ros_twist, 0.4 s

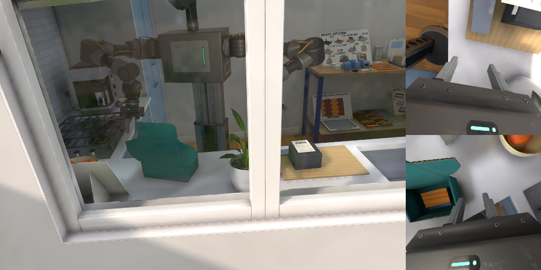R 521 -187 198, 34 -1 -94, -1 -100 0, 40. L 309 432 118, 0 0 -100, 96 29 0, 68. Base. Camera 1636 615 779, -84 -33 -43, -32 94 -9

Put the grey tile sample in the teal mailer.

right_twist: {linear: {x: 0.000, y: 0.000, z: 0.000}, angular: {x: 0.00, y: 0.00, z: 0.00}}
right_gripper: {position: 0.040}
left_twist: {linear: {x: -0.049, y: 0.215, z: -0.001}, angular: {x: 0.00, y: 0.01, z: 0.14}}
left_gripper: {position: 0.068}
cmd_vel: {linear: {x: 0.000, y: 0.000}, angular: {z: 0.000}}
